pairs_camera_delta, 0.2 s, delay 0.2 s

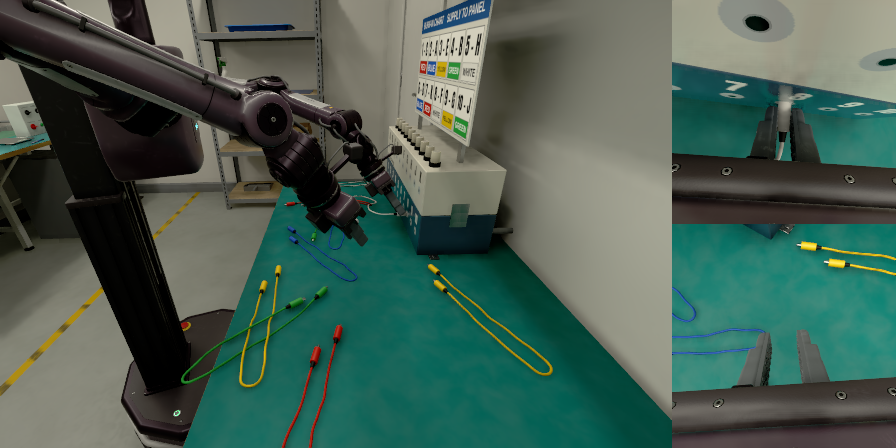R 37 22 619, 47 56 68, 61 36 -71, 24. L 181 -39 913, 58 80 14, 0 17 -99, 11. Base. Camera 449, -2 -89 -46

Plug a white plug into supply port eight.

R: position x=+1 y=+1 z=+0 rotation rx=+0.0 ry=+0.0 rz=+0.1 | L: position x=-1 y=+1 z=+0 rotation rx=-0.2 ry=+0.2 rz=-1.0 grip=-11 | base forward=+0 left=+0 turn_left=+0.0
